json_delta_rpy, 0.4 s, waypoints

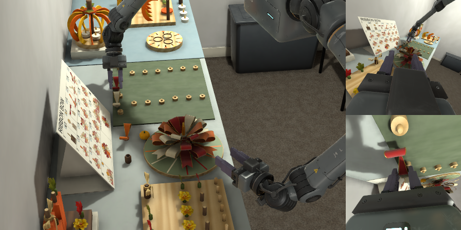R 466 -456 42, 16 58 -80, -96 26 0, 29. L 317 284 221, 33 -95 -1, -95 -33 -1, 49. Base. Camera 838 1339 1255, -26 -76 -60, -94 34 -2

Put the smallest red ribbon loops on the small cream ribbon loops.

{"right": {"position": {"x": -0.1, "y": 0.0, "z": 0.0}, "grip": 0.22}, "left": {"rotation": {"roll": 0.0, "pitch": 0.0, "yaw": -0.1}}, "base": {"forward": 0.0, "left": -0.1, "turn_left": 0.0}}
